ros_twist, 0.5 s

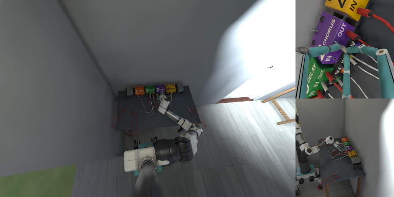R 649 -279 109, 75 -11 -65, -64 10 -76, 15, tips 0 -18 200, 7 8 197, -8 11 197. Base. Camera 36 -18 1188, 47 -7 -88, -15 -99 0

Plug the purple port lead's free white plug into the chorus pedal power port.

twist: {linear: {x: -0.060, y: -0.036, z: 0.038}, angular: {x: -0.01, y: 0.01, z: 0.06}}
gripper: {position: 0.016}
thumb: {thumb_x: 0.000, thumb_y: -0.003, thumb_z: -0.001}
index: {index_x: 0.016, index_y: 0.010, index_z: 0.005}
middle: {middle_x: -0.012, middle_y: 0.009, middle_z: 0.004}
cmd_vel: {linear: {x: 0.001, y: 0.000}, angular: {z: 0.000}}
